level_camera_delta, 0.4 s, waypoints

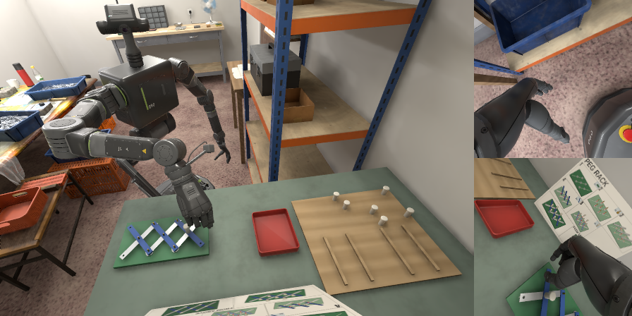R -126 532 359, 0 100 0, 55 0 -83, 14, tips 15 27 124, 15 68 126, 6 44 74, -10 40 66, -22 39 60. L -195 1125 1308, -47 84 -27, -81 -54 -24, 96, tips 15 12 123, 21 -106 124, 4 -106 125, -13 -107 122, -28 -104 102. Base. Camera 1472, -4 65 76, 100 6 0

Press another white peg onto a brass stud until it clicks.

R500500500500500500499t500500500i500499500m500500500r500500500l500500499 L500500500500500500500 B539472569
